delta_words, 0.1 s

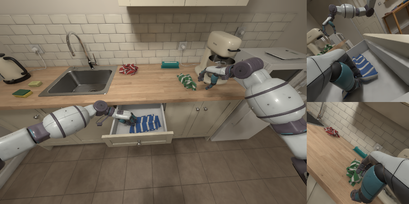R 349 406 589, -9 97 24, -33 -25 91, 56, tips 21 20 153, 30 97 155, 6 96 155. L -159 663 428, 34 94 3, -94 34 -7, 0, tips 21 -46 153, 30 -65 155, 6 -63 154. Base. Head -5 45. Camera 1448, 0 71 71, 100 0 0

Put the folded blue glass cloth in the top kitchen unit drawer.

R right 0 open 1t500501500i500500500m500500500 L right 0t502495498i500500499m500495500 B500500500
